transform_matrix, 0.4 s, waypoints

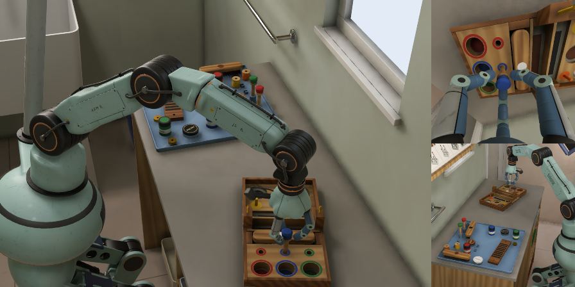R 422 -452 95, 1 2 -100, 84 54 2, 31, tips 0 -24 146, 20 11 146, -20 11 146. Base. Camera -55 -1416 1189, 24 75 -61, 95 -30 0
matrix: -0.540 0.841 0.014 0.422 0.841 0.540 0.018 -0.452 0.008 0.021 -1.000 0.095; gripper: 0.031; thumb: 0.000 -0.024 0.146; index: 0.020 0.011 0.146; middle: -0.020 0.011 0.146
base: 0.000 0.000 0.000

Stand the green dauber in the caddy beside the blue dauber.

matrix: -0.540 0.841 0.014 0.422 0.841 0.540 0.018 -0.452 0.008 0.021 -1.000 0.105; gripper: 0.037; thumb: 0.000 -0.027 0.146; index: 0.023 0.013 0.146; middle: -0.023 0.013 0.146
